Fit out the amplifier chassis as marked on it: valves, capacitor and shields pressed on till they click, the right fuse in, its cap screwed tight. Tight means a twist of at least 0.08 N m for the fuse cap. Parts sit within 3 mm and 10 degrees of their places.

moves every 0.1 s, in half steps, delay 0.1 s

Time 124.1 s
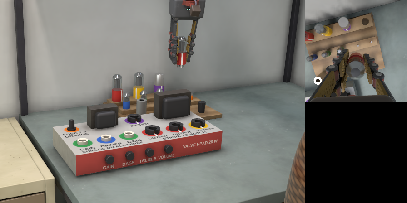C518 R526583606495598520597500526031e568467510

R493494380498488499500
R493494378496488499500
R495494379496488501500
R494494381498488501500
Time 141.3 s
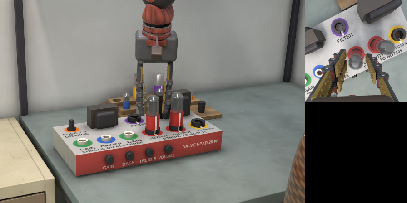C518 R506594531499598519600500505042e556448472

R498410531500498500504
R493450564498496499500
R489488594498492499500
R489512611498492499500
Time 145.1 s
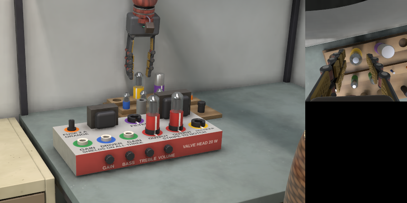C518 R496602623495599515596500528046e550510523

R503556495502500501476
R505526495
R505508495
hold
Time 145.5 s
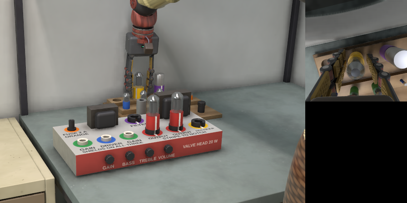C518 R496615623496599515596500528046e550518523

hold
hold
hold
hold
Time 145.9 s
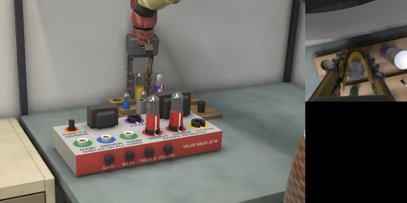C518 R496615623496599515596500528032e550519524

hold
hold
R505492495
R505486495
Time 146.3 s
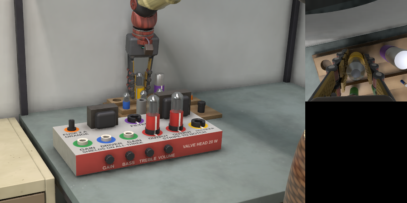C518 R496615623496599515596500528031e550519524

R505478495
R506472493
R506456491500498500500
R507436489500494500500
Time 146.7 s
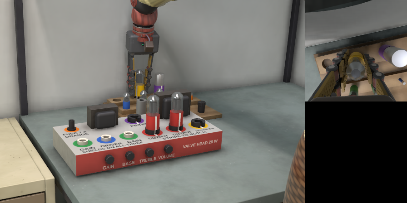C518 R496612623495599515596500528031e550516523

R512414476500486500500
R523406461498478499500
R532414440500474500500
R540430426498474499500
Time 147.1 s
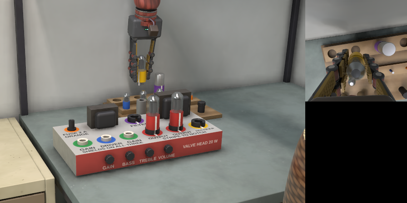C518 R498598619494599515593500537031e552498520

R548456411498474499500
R552470406498474499500
R555482401498472499500
R556482399498472499500
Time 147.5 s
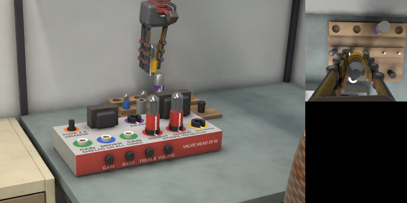C518 R506589603491599514585500553031e559474510

R554484398498472499500
R554484398498472499500
R554484398499472498500
R554484398498472499500
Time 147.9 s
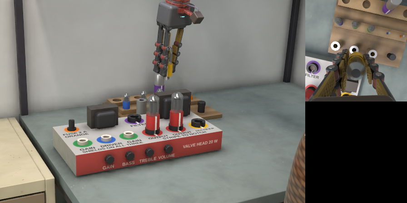C518 R517586583489599513573500569031e566458498

R554486398498472499500
R554488398498472499500
R553502402498472499500
R549522408498472499500
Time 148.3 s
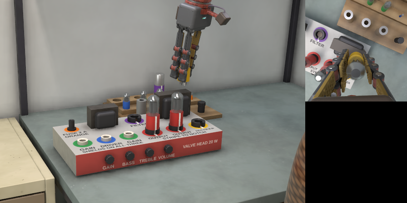C518 R527584562487599510558499581031e574447485

R540550428498474499500
R527568451499476498500
R515566475498484499500
R509550490
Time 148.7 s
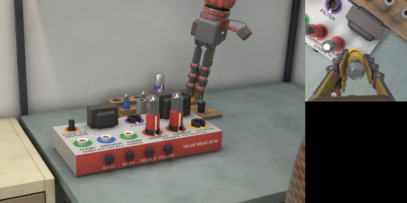C518 R535592547486599507542500591031e576446482

R505524497
hold
hold
hold
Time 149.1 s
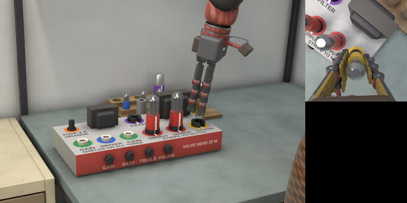C518 R535600546485599506540500592031e575449484

hold
hold
hold
hold
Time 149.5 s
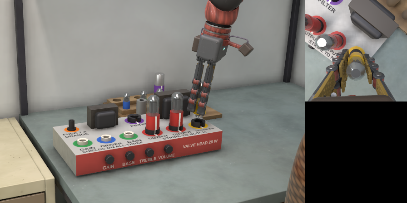C518 R535600546485599506540500592031e575449484

R502496501
R501498502
hold
hold
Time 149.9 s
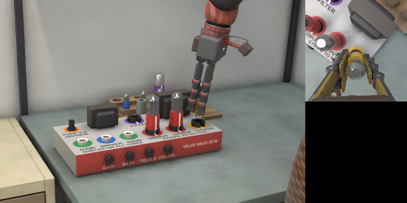C518 R535600547485599506540500592031e575449485

hold
hold
R503500495
R502506492502500501500
R502510492
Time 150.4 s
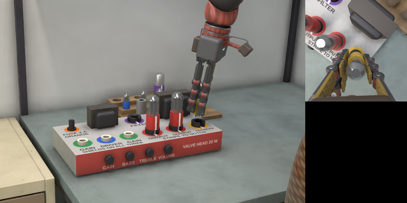C518 R535600546485599506540500592031e575449485

R503510497
R502514499
R504520499
R505524497
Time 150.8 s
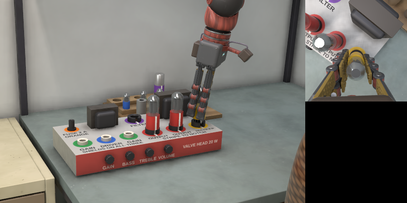C518 R535603546485599507540499592031e574451486

R505528495
R506530493
R506530493
hold
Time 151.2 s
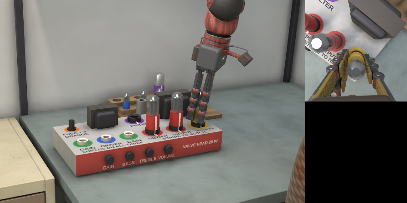C518 R535605546485599508540499592031e574452487

hold
R505516495
R503504497499500498511
R502500499
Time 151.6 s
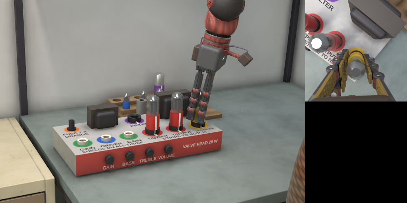C518 R535605546485599507540499592031e573453487

hold
hold
hold
R505494497
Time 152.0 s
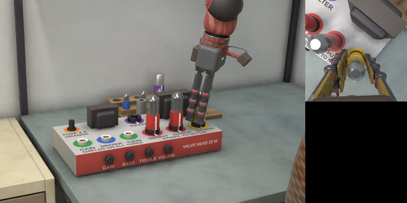C518 R535606546486599507540499592040e573453487

hold
hold
R502498499
hold
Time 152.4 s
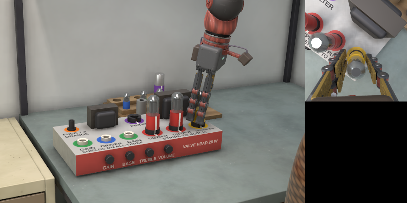C518 R535605546486599507540499592042e574452487

hold
hold
hold
R502470499
R502440499
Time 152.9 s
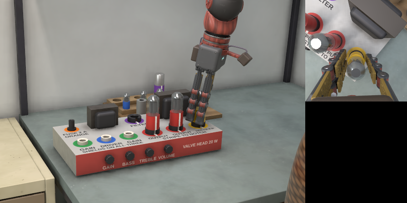C518 R535605546486599507540499592042e573452487

R502406501
R502392501
R498386508500502500500
R495398519498506499492
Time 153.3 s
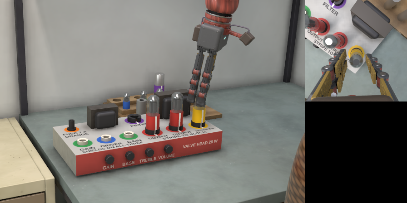C518 R535590546485599507540499592042e578444479

R482446551497516497500
R472500584495524495500
R465536602494530492500
R463540608498532493500
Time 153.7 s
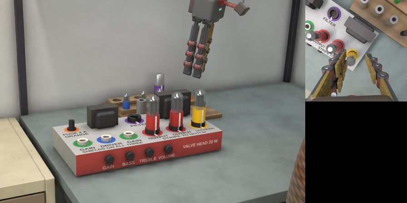C518 R532578554488599507548500588042e577442480

R465536602499532496500
R468534597499532496500
R468532599497532495500
R467536601497532495500
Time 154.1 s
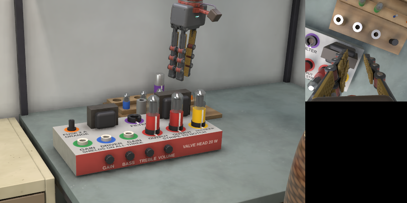C518 R524586576494600505566500575034e568456496

R465538602497532497500
R465538600497532497500
R467534595497530497500
R472532584497526497500
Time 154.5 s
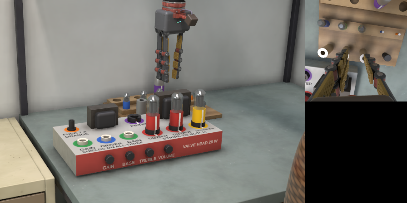C518 R517594596499600502581500559034e561476512

R483530556498520499500
R492528529502512501500
R500516508
Re493524513
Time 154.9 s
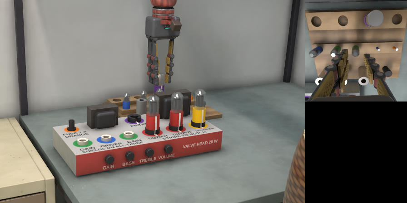C518 R513601609501600499589500546034e557494521

hold
R502498499499500502500
hold
hold
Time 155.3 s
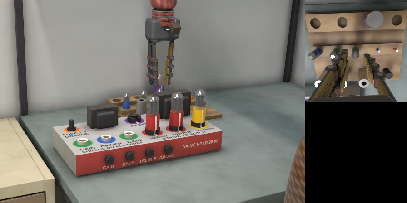C518 R512602609500600500589500546034e557495521

R501512496
R501528496
R502548494
R502552499
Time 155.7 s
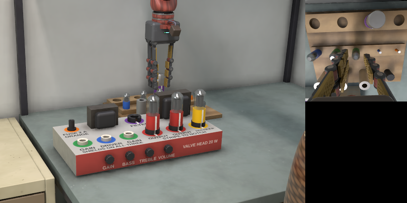C518 R512605609500600500589500546034e557496521

R503550497
R502536499500500500476
R503518497
R503506497
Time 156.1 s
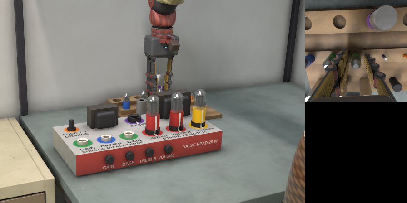C518 R512615609500600500589500546034e556503523

hold
hold
hold
hold
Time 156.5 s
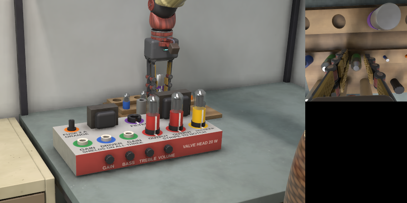C518 R512616609500600500589500546034e556504523

hold
hold
hold
hold
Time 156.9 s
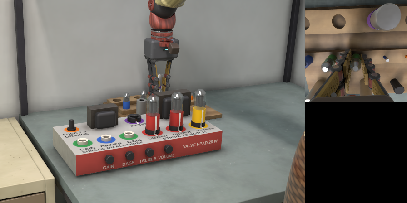C518 R512616609500600500589500546020e556504523

hold
hold
hold
hold
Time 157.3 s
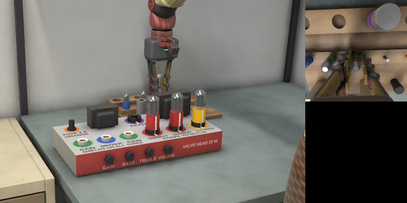C518 R512616609500600500589500546019e556504523

R505492497
R505486497
R503480497
R503472497
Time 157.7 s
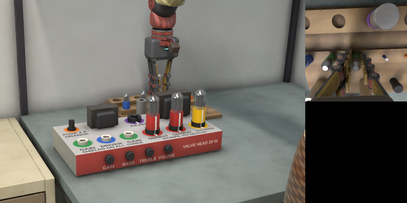C518 R512615609500600500589500546019e556503523

R502454494
R499434487
R495418465
R489412439
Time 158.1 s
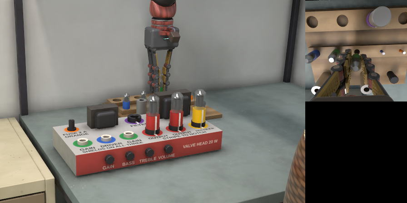C518 R512606607500600500589500546019e556497521

R483424415
R478444397
R476462388
R474466388
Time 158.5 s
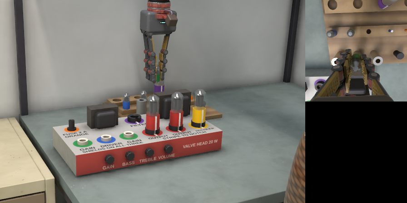C518 R508593590500600501589500546019e556477510

R476468388498502499500
R476468386
R476466386
R476466386
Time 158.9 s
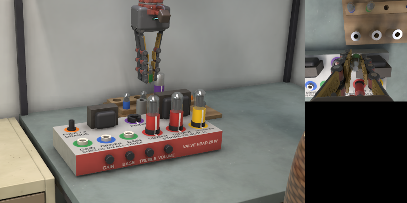C518 R502587568500600501589500545019e555463497

R476466386
R476468388
R476476386498500499500
R476492388
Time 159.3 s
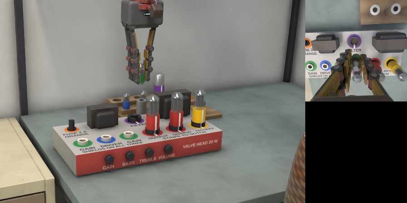C518 R497581545500600501589500545019e555452483

R477526399
R483558415
R490582446
R497588472
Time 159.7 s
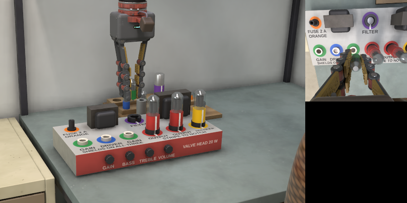C518 R492589526501600500589499545019e552449474

R502574492
R505550497
R502520499
hold
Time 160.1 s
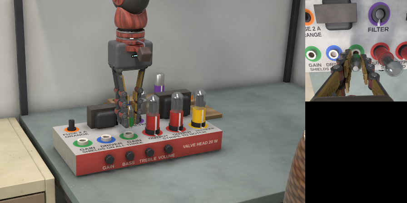C518 R492602524500600500589500545019e547457477

R503496497
hold
hold
hold
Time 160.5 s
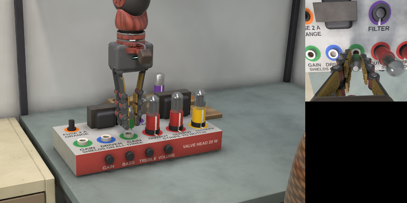C518 R492603524500600500589500545019e546457477

hold
hold
R502496501
hold
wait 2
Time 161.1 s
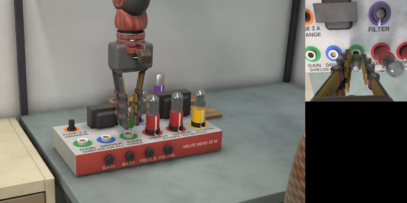C518 R492603524500600500589500545019e546457477

R503502503
R503506505501500502500
R503510503
R502510501
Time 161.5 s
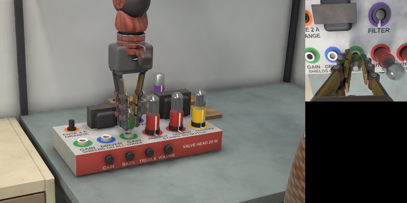C518 R492604525499600500589500545019e546458478

R502512499
R502514499
R507518498
R507520498
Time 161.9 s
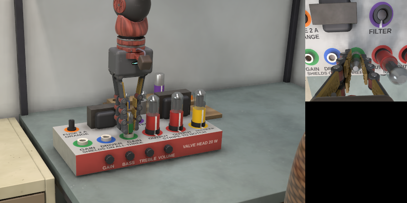C518 R491606525499600501589501545019e545459478

R507522496
R507520496
hold
Re481512516
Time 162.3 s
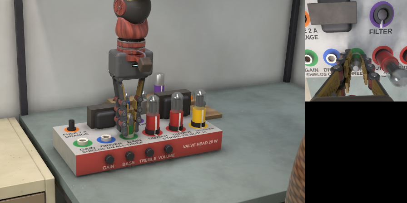C518 R491607525499600501589501545019e545460479

hold
hold
hold
R507512498
R504504499498500499512
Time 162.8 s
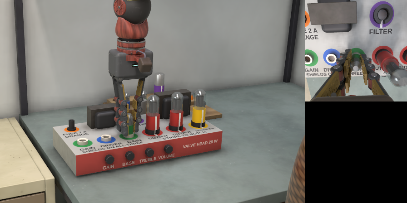C518 R491607525499600501589501545019e544460479

R504502499
R504500499
hold
hold
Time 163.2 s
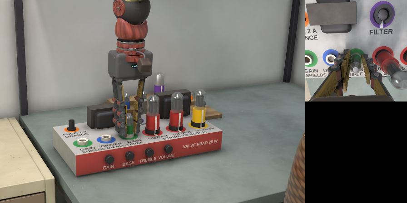C518 R491608525499600500589501545029e544460480

hold
hold
hold
hold
hold
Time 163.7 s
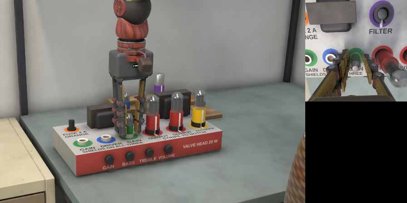C518 R492608525499600500589501545031e544459479

R502468499
R502438499
R500402500
R505392505500500500503
R504394532
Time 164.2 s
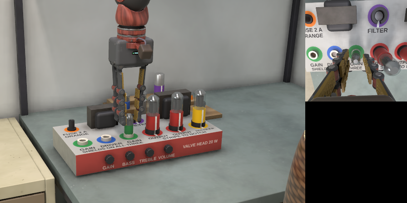C518 R492598525499600500589501545031e548454476

R509418560
R509462589
R513502607
R513528613
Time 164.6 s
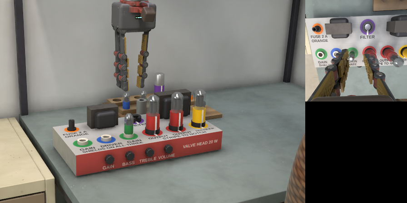C518 R493582535499600500589501545034e553449477

R514532611
R514532609
R516530610
R516532610502498499500
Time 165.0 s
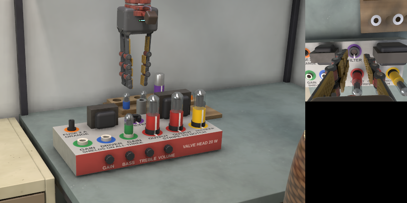C518 R495588558499600499589501545034e551460491

R514534611
R514536611
R514534611
R514530605
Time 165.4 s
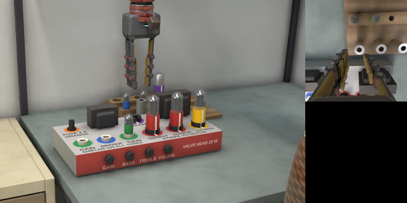C518 R498595580501600499589500546034e550475505

R513526592
R510520571
R508512548
R505504522
